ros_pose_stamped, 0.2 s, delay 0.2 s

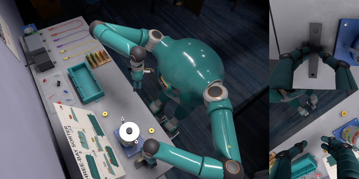R 320 -79 217, 0 -1 -100, 59 81 0, 37, tips 0 -27 146, 12 27 147, -12 27 147. L 478 232 17, 0 0 -100, -9 -100 0, 23, tips 0 20 145, 12 -20 146, -12 -20 146. Base. Camera 648 342 1007, -32 -43 -84, -81 59 0
right_pose: {position: {x: 0.3203, y: -0.0788, z: 0.2168}, orientation: {x: 0.309, y: 0.951, z: -0.002, w: 0.002}}
right_gripper: {position: 0.0369}
right_thumb: {thumb_x: 0.0000, thumb_y: -0.0273, thumb_z: 0.1455}
right_index: {index_x: 0.0115, index_y: 0.0267, index_z: 0.1467}
right_middle: {middle_x: -0.0115, middle_y: 0.0266, middle_z: 0.1467}
left_pose: {position: {x: 0.4777, y: 0.2323, z: 0.0167}, orientation: {x: -0.999, y: 0.047, z: -0.002, w: 0.001}}
left_gripper: {position: 0.0226}
left_thumb: {thumb_x: 0.0000, thumb_y: 0.0199, thumb_z: 0.1452}
left_index: {index_x: 0.0115, index_y: -0.0197, index_z: 0.1464}
left_middle: {middle_x: -0.0115, middle_y: -0.0198, middle_z: 0.1464}
base: {forward: 0.0000, left: 0.0000, turn_left: 0.000}

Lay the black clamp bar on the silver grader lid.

right_pose: {position: {x: 0.3202, y: -0.0789, z: 0.2169}, orientation: {x: 0.309, y: 0.951, z: -0.002, w: 0.002}}
right_gripper: {position: 0.0373}
right_thumb: {thumb_x: 0.0000, thumb_y: -0.0274, thumb_z: 0.1455}
right_index: {index_x: 0.0115, index_y: 0.0268, index_z: 0.1466}
right_middle: {middle_x: -0.0115, middle_y: 0.0270, middle_z: 0.1466}
left_pose: {position: {x: 0.4777, y: 0.2324, z: 0.0485}, orientation: {x: -0.999, y: 0.047, z: -0.002, w: 0.001}}
left_gripper: {position: 0.0076}
left_thumb: {thumb_x: 0.0000, thumb_y: -0.0025, thumb_z: 0.1350}
left_index: {index_x: 0.0115, index_y: -0.0007, index_z: 0.1394}
left_middle: {middle_x: -0.0115, middle_y: -0.0008, middle_z: 0.1394}
base: {forward: -0.0001, left: 0.0000, turn_left: 0.000}
